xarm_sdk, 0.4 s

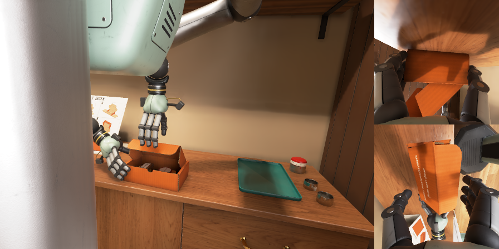R 403 -38 170, 5 -1 -100, -98 18 -5, 105, tips 0 -63 145, 23 60 147, 0 60 147, -23 60 147. L 440 62 37, -13 -81 -57, 99 -15 0, 122, tips 0 75 145, 23 -65 147, 0 -65 147, -23 -65 147. Base. Camera -232 -190 354, 98 7 -21, 9 -99 6
right.set_servo_cartesian([403.0, -38.0, 170.1, -177.2, -0.1, -100.5])
right.set_gripper_position(711)
right.move_thumb(0.0, -63.0, 145.4)
right.move_index(23.0, 60.1, 147.2)
right.move_middle(0.0, 60.2, 147.1)
right.move_ring(-23.0, 60.3, 147.0)
left.set_servo_cartesian([439.9, 61.8, 37.0, -179.9, 55.5, 81.3])
left.set_gripper_position(823)
left.move_thumb(0.0, 74.6, 145.1)
left.move_index(23.0, -65.2, 147.0)
left.move_middle(0.0, -65.2, 146.8)
left.move_ring(-23.0, -65.4, 146.7)
base.move(0.0, 0.0, 0.0)

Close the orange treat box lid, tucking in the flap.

right.set_servo_cartesian([404.2, -38.4, 165.2, -179.7, -0.4, -100.5])
right.set_gripper_position(535)
right.move_thumb(0.0, -51.9, 145.4)
right.move_index(23.0, 43.8, 147.0)
right.move_middle(0.0, 42.9, 146.9)
right.move_ring(-23.0, 42.4, 146.7)
left.set_servo_cartesian([439.8, 61.6, 36.6, -180.2, 55.5, 80.8])
left.set_gripper_position(723)
left.move_thumb(0.0, 47.8, 152.0)
left.move_index(23.0, -46.2, 149.8)
left.move_middle(0.0, -49.9, 149.3)
left.move_ring(-23.0, -54.6, 148.9)
base.move(0.1, -0.1, 0.0)
